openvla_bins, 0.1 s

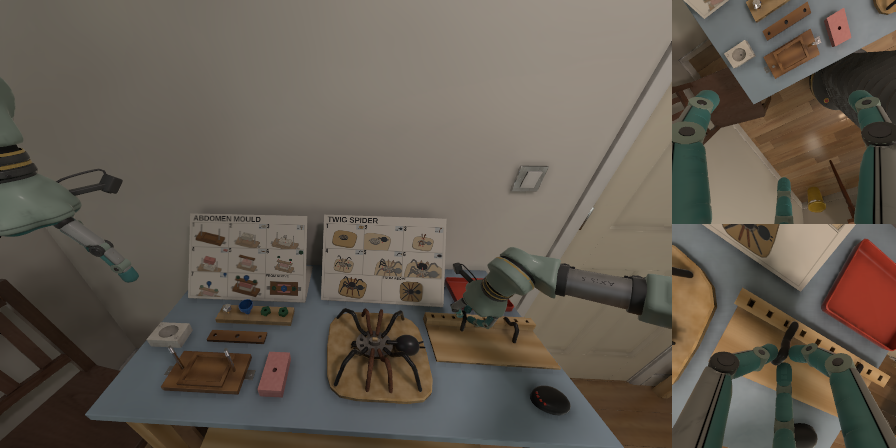R 366 252 627, 2 67 74, 100 2 -4, 14, tips 0 -16 147, 12 8 146, -12 7 146. L -395 75 338, 0 87 49, 100 1 -1, 142, tips 0 82 147, 71 -41 147, -71 -41 147. Base. Camera 629, 0 -87 -50

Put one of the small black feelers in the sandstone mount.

128 124 125 128 128 128 20 128 128 128 128 128 128 128 128 128 128 128 128 128 128 128 255 128 128 128 128 128 128 128 128 128 128 128 128
